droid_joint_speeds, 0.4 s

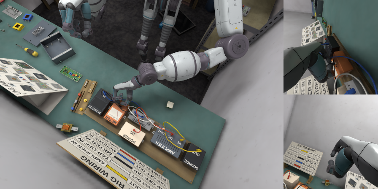R joints 44 20 -16 134 11 -77 37, 683 -99 1234, 61 30 -73, 78 -5 63, 5, tips 24 40 133, 26 77 135, 9 54 93. L joints 62 39 -67 98 36 -33 -45, 789 58 884, 80 8 -60, -3 100 10, 0, tips 25 -44 133, 27 -70 135, 9 -56 78. Torso joints 528. Base. Camera 932 239 1650, -31 -11 -94, -40 92 3

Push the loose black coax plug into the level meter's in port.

[0.00, 0.00, 0.00, 0.00, 0.00, 0.00, 0.00, 0.96, 0.000, 0.000, 0.000, 0.000, 0.000, 0.000, 0.000, 0.000, 0.000, -0.45, -0.04, 0.37, 0.03, -0.64, 0.44, 0.14, 1.00, -0.001, -0.007, -0.004, 0.003, 0.011, -0.004, 0.000, 0.000, 0.000, 0.000, 0.000, 0.000, 0.000]
